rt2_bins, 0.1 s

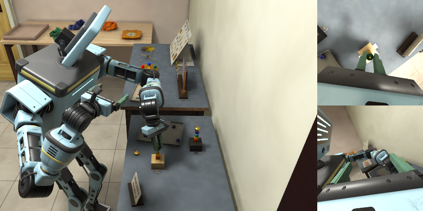R 411 -158 462, 5 100 -7, 99 -5 -14, 110. L 555 -32 121, 27 -15 -95, -48 -88 0, 20. Base. Camera 900 -931 1014, -30 77 -56, 93 37 1

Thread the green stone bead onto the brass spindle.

0 128 128 128 128 128 128 0 128 128 123 128 128 128 255 128 128 128
